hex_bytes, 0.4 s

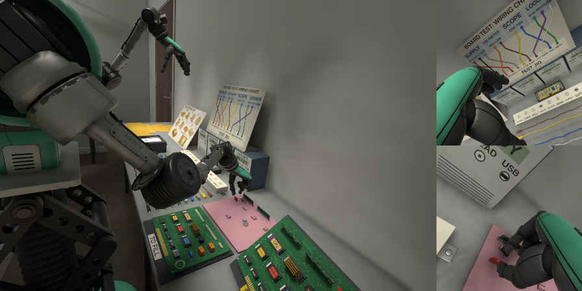R 119 434 727, -1 100 -3, 89 2 45, 7, tips 15 31 124, 15 62 125, 7 44 74, -10 40 66, -21 39 59. L -190 -20 931, 0 100 0, -82 0 -57, 96, tips 15 12 123, 21 -106 124, 4 -106 125, -13 -107 122, -28 -104 102. Base. Camera 478, 3 31 95, 100 -9 0

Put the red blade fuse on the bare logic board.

808803812800800800ED1800800800800800800800800800800800800800800800800800800800800800000800800800800800800800800800800800800800800800800800800
